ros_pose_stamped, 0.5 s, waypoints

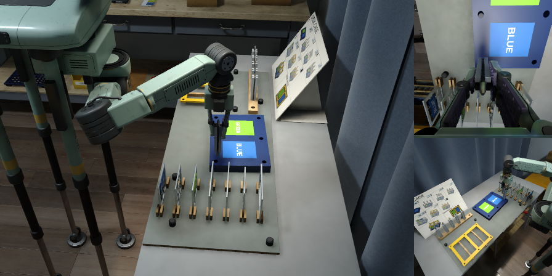R 585 -140 975, -1 0 -100, 100 5 -1, 21. Base. Camera 636 -1171 1767, -6 78 -62, 100 8 0
pose: {position: {x: 0.5853, y: -0.1401, z: 0.9748}, orientation: {x: -0.689, y: -0.725, z: 0.001, w: 0.004}}
gripper: {position: 0.0213}
base: {forward: 0.0000, left: 0.0000, turn_left: 0.000}

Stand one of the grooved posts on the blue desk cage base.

pose: {position: {x: 0.5800, y: -0.1538, z: 0.9667}, orientation: {x: -0.689, y: -0.725, z: 0.004, w: 0.003}}
gripper: {position: 0.0116}
